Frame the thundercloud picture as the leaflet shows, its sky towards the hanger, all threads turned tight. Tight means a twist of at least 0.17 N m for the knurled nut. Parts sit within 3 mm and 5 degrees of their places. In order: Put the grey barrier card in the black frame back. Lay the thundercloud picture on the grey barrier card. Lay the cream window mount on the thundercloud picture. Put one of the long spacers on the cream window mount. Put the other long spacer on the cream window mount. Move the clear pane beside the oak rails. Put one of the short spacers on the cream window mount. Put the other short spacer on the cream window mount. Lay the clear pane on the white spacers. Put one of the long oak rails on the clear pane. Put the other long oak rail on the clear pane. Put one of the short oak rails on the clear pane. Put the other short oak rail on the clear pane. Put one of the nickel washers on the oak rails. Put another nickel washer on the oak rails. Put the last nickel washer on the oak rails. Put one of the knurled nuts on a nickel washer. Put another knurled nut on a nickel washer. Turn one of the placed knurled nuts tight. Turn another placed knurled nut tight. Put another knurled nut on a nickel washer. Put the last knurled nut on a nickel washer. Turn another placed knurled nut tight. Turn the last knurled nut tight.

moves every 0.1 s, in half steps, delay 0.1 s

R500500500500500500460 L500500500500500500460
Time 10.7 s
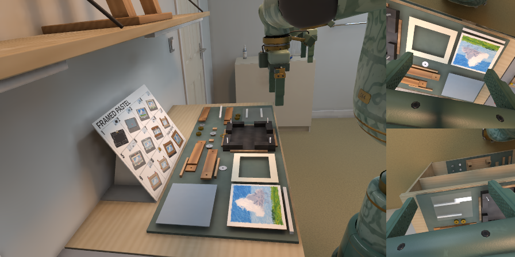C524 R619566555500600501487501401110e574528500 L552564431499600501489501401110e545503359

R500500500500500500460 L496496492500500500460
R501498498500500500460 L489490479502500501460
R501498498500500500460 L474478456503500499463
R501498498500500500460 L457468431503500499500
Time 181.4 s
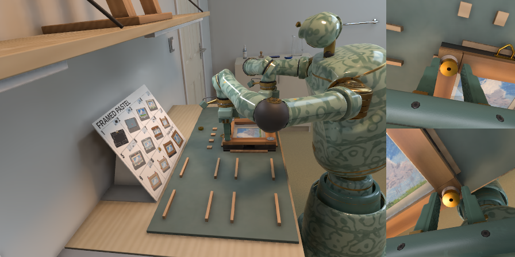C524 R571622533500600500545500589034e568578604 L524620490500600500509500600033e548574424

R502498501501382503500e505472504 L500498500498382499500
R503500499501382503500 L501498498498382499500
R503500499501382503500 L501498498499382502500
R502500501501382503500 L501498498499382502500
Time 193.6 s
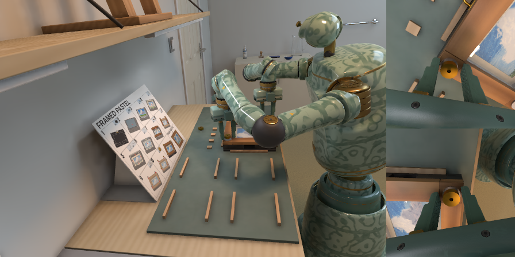C524 R571623533500600500599500517033e568586602 L523621490500600500596500528033e547588426

R503500499501388503500 L501498498499388502500
R502498501501388503500 L501498498499386502500
R502498501501388503500 L501498498499386502500
R502500501502388501500 L500498500498388499500
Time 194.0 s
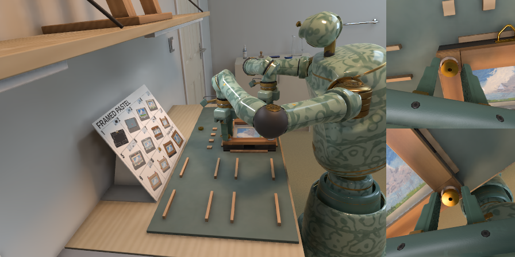C524 R571623533500600500553500585033e568578604 L523620490500600500542500591033e547579424

R503500499502388501500 L500498500498388499500
R502498501499388502500 L500498500499388502500
R502498501499388502500 L501498498499386502500
R502498501501388503500 L503498499500386500500
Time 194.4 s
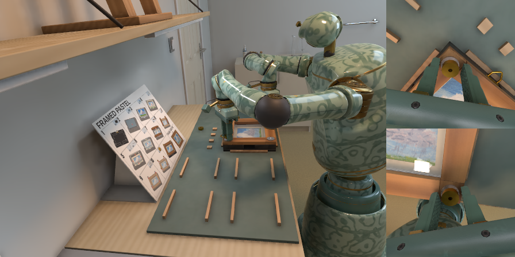C524 R571623533500600500472500596033e569571605 L523621490500600500460500592033e548572423

R501500498501388503500e503480499 L500498500500388500500
R501500498501388503500 L500498500497388501500
R502498501502388501500 L500498500497388501500
R502498501502388501500 L502498501499386502500
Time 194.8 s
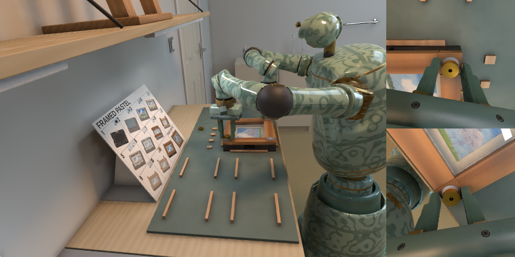C524 R571623533500600500410500543033e570566605 L523621490500600500405500530033e550565423

R503500499501388503500 L503498499500386500500
R501500498499388502500 L501498498500386500500
R500498500500388500500 L500498500500386500500
R502498501502388501500 L500498500499388502500
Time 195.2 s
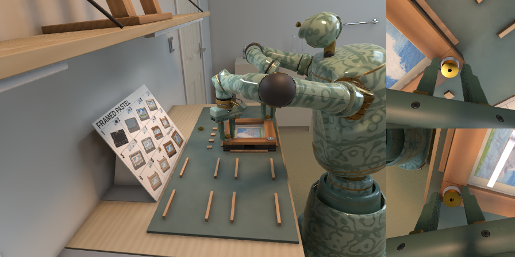C524 R571623533500600500408500461033e571561604 L523620490500600500415500448033e551557424

R502498501501386503500 L501498498499386502500
R502500501501386503500 L501498498500386500500
R502500501501390503500 L500498500500388500500
R500500500501388503500 L500498500500386500500e507478511
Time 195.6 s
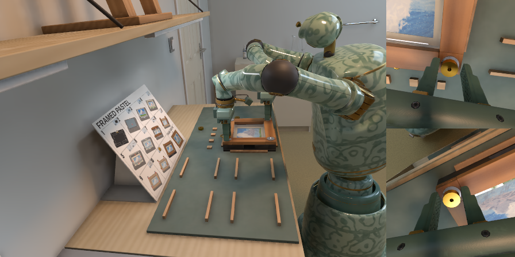C524 R571623533500600500468500405033e573557604 L523621490500600500484500401033e553550427

R500498500502388501500 L502498501499388502500e501496503
R503498499502388501500 L500498500499388502500e500500500
R503498499500392500500 L501498498500392500500e501494503
R502500501500414500500 L502498501500414500500
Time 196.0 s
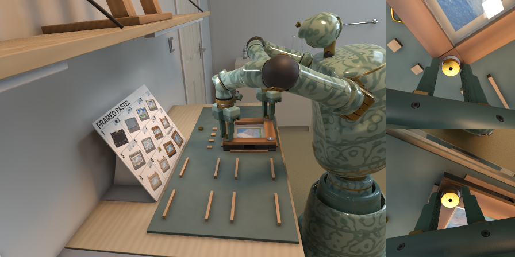C524 R571623533500600500549500413033e574554603 L523621490500600500563500422033e554547428

R500500500501452503483 L502500501500452500482
R500500500500520500500 L502500501500520500500
R501498498498582499500 L502500501500584500500
R500498500498610499500 L502500501500614500500
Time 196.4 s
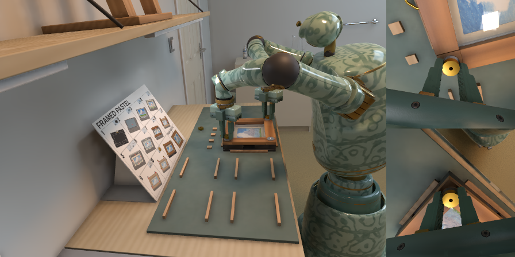C524 R571623533500600500559500420023e574553603 L523620490500600500572500430024e555546429

R500498500499616497500 L503500499501620498500
R500498500499618497490e493522502 L503500499501622498500
R502498501498618499500 L504500500501622498500
R502498501498616499500 L504500500501618498500
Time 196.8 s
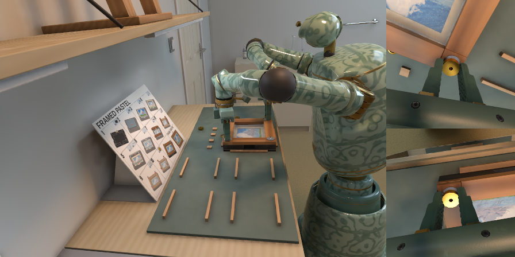C524 R571623533500600500478500402023e573556604 L523620490500600500491500400024e552555425

R502498501499616497500 L504500500501620498500
R504498501499616497500 L504500500501620498500
R504498501499616497500 L504500500501620498500
R503498503499616497500 L504500500501618498500
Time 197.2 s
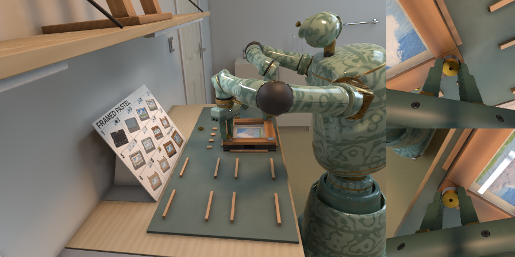C524 R571623533500600500411500454022e572560604 L523620490500600500417500444024e550563424

R505498504499616497500 L503500499501618498500
R505498504499618497500 L503500499503620499500
R506498502499616497500e494528500 L503500499503620499500
R506498502499616497500 L501502498500620500500
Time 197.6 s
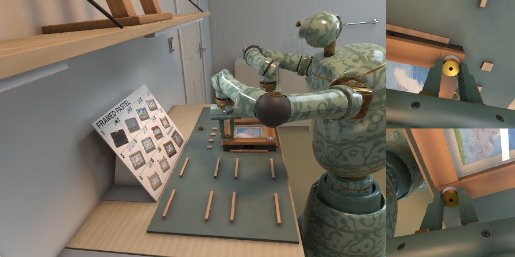C524 R571623533499600500408499538022e571564605 L523620490500600501404500529024e549570423

R507498503500616496500 L501502498500620500500
R507498503500616496500 L500502500502620501500
R507498503498616495500 L500502500502618501500
R506498500498614495500e494536498 L500502500502618501500
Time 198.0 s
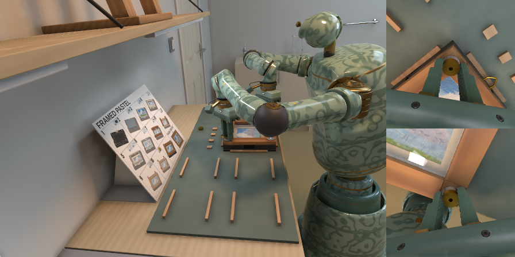C524 R571623533499600500470499595022e570569604 L523620490501600500463500593024e548578424

R506498500498614495500 L499502502502618501500
R506498500497618497500 L499502502502620501500
R504498501497616497500 L501502503503620499500
R504498501497614497500 L501502503503618499500e498522506
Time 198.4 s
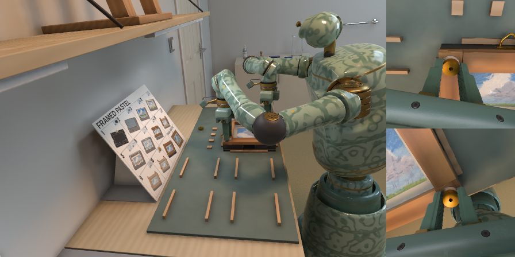C524 R571623533499600500553500585022e569576604 L523620490500600499548501588024e547585425

R502496501497616497500 L500502504504620500500e499510502
R503496499497616497500 L500502504504620500500e500504500
R503496499498616499500 L503502503503618499500e501508503
R500498500498614499500e498538489 L503502503503618499500
